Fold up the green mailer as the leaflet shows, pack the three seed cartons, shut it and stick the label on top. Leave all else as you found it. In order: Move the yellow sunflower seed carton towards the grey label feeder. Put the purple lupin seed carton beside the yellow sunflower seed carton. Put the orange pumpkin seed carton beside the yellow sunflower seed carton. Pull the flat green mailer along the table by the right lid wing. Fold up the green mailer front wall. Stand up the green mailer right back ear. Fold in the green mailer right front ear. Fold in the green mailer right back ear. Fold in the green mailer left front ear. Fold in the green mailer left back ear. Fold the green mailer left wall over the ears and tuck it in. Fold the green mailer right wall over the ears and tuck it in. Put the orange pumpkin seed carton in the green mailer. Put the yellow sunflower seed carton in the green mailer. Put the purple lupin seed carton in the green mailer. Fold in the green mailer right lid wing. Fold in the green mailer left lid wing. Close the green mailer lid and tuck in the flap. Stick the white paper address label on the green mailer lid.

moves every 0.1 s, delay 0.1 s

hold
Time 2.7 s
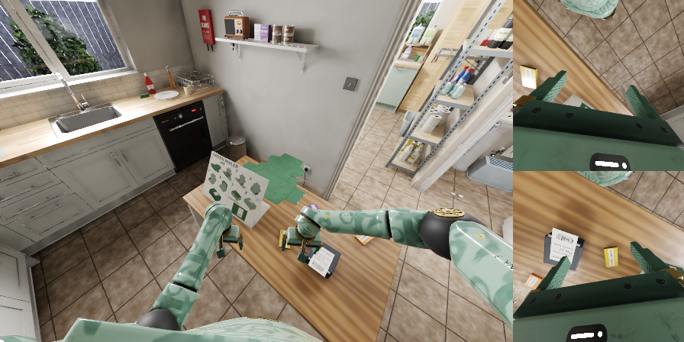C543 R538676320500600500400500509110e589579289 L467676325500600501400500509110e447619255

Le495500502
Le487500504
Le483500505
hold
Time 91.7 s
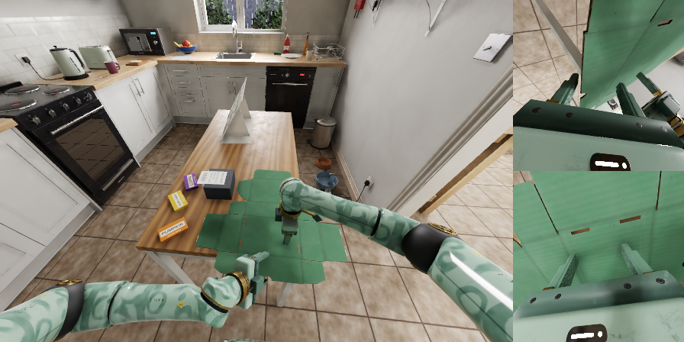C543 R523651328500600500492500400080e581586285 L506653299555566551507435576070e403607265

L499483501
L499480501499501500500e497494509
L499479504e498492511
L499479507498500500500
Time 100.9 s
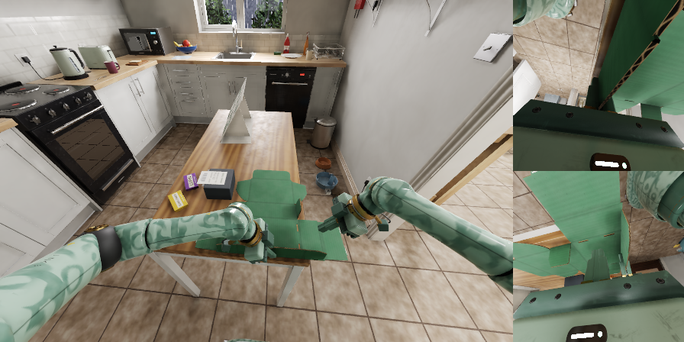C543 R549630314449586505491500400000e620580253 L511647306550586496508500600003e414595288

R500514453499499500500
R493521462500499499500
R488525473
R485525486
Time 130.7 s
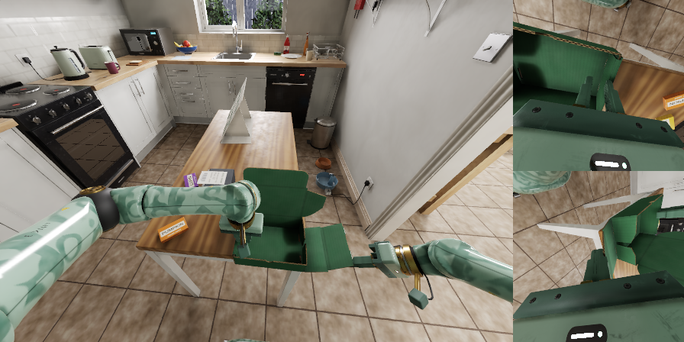C543 R561636297429568519432427508012e632565232 L487634312499600506401498510023e416578302

R474481509497498492500
R471486509496499491500
R469490508497499490500e489510532
R468494508497500489500
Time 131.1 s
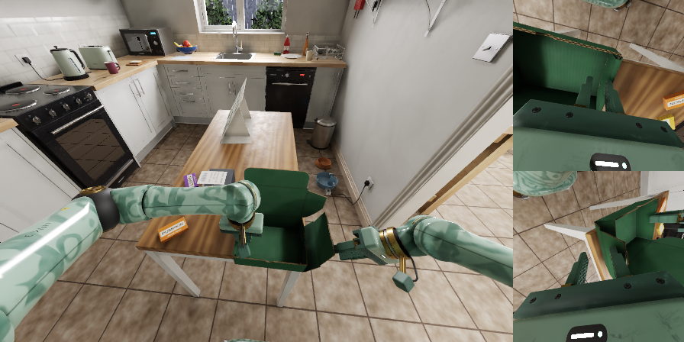C543 R551628300438577513423436509040e631567240 L487634312499600506401498510023e416578302

R469500507498500487500
R469506506498500485500
R473512506498501484500
R477517505498501484500
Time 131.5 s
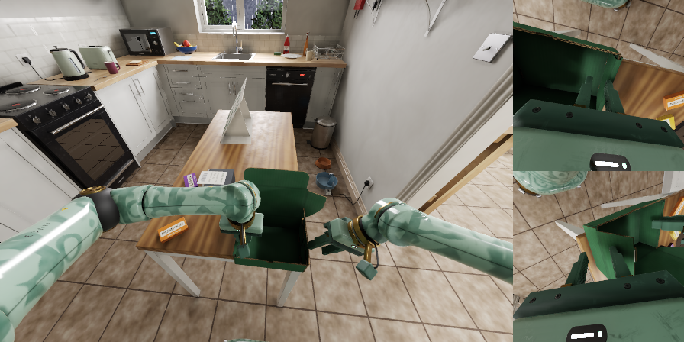C543 R536628303456589511411455510040e620574260 L487634312499600506401498510022e416578302

R483521503497501485500
R489521502497500485500
R493520502497500483500
R496518501497500482500
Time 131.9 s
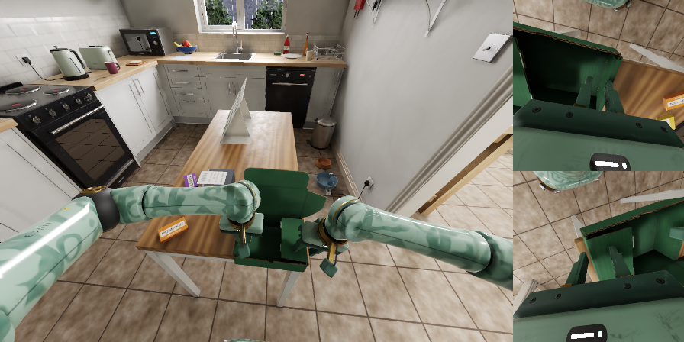C543 R530635304474596509404473511040e611578270 L487634312499600506401498510022e416578301

R498517501498500483500
R499518501498500486500
R500523504498500491500
R501525507
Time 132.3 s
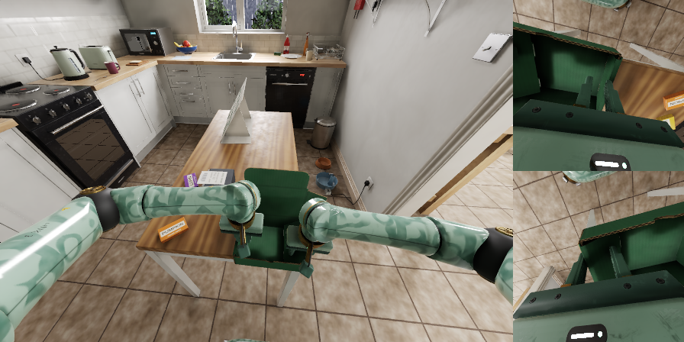C543 R529641304498600506401497512041e600578280 L487634312499600506401499510022e416578302

R501523508
R501519509
R500515506
R500511503
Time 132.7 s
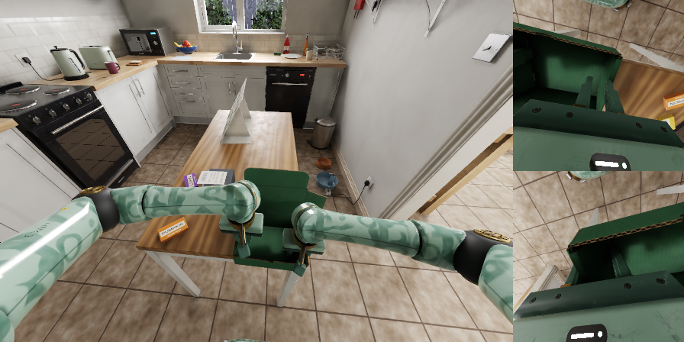C543 R530649307501600505401500512041e596582280 L487634312499600506401499510022e416578302

hold
hold
R501501502
R503498502500499500490
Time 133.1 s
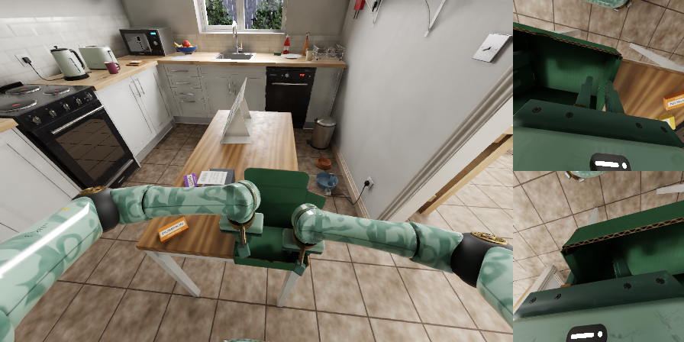C543 R530651308500600505401500511041e596583279 L487634312499600506401499510022e416578302

R506497502500499500490
R506498501500500500490 L499509499
R507500501500500499490 L499493500
R507500500500500499490 L500477500
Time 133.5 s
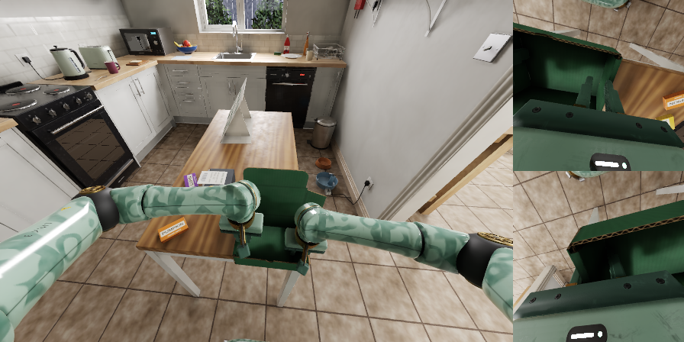C543 R532650307500600505401499510025e599582278 L487633311499600505401499510022e416577301

R504500499500500499490 L501477500
R501500500500501499490 L500488499
R500501506499500499491
R499500513499500499492 L500500500
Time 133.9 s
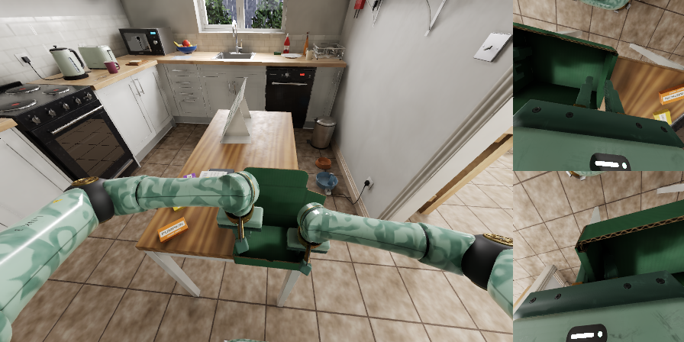C543 R533650308500600506401499511012e599582277 L487627311500600505401500511022e415573303

R499500523500500499494
R498500530500499500495
R498500534500499500495
R498500533
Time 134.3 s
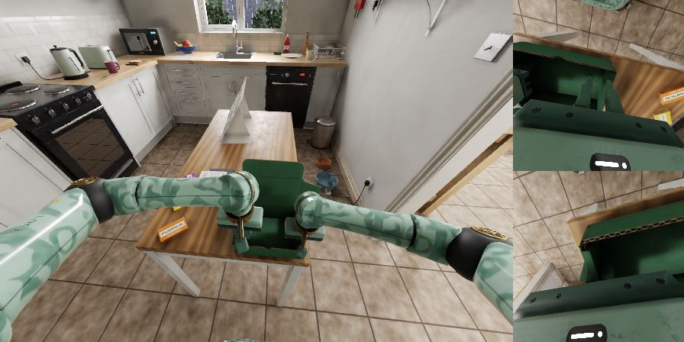C543 R532650320500600504400500509009e594581282 L487627311501600505401500511022e415573303

R499499527
R499500518
R500500509
R500500503
